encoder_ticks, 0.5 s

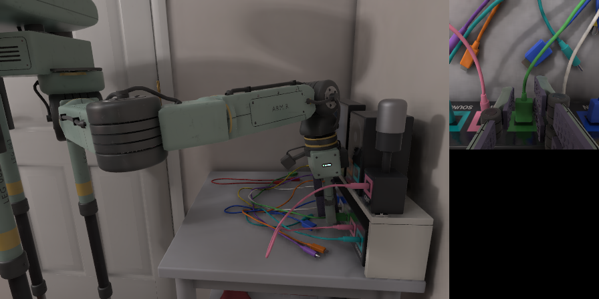R joints 52 91 -88 96 86 -86 45, 796 -33 52, 15 0 -99, 1 100 0, 22. Torso joints 611. Base. Camera 659 -620 350, -14 96 -26, 99 13 -4
2634,3088,1051,3139,3022,1069,2560,22,611,0,0,2048

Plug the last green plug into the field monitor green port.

2654,3104,1077,3182,3046,1039,2576,27,611,0,0,2048
